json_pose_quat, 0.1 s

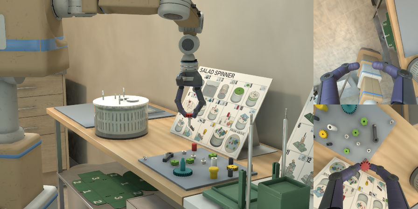R 165 -598 151, 0 -1 -100, 36 93 -1, 17, tips 0 -18 146, 0 15 146. L 481 176 251, -2 1 -100, 32 -95 -2, 26, tips 0 22 130, 0 -21 130. Base. Camera -1343 -745 500, 96 17 -21, 17 -99 -1
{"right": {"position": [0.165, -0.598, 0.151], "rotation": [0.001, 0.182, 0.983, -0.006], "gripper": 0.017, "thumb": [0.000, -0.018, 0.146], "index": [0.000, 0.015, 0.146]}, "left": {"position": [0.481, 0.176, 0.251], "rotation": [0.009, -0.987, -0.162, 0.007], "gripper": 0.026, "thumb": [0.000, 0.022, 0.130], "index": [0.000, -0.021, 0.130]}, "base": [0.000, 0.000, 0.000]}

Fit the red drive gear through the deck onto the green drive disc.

{"right": {"position": [0.219, -0.552, 0.164], "rotation": [0.000, -0.004, 1.000, -0.001], "gripper": 0.002, "thumb": [0.000, -0.007, 0.141], "index": [0.000, -0.003, 0.139]}, "left": {"rotation": [0.008, -0.987, -0.162, 0.007], "gripper": 0.027}}
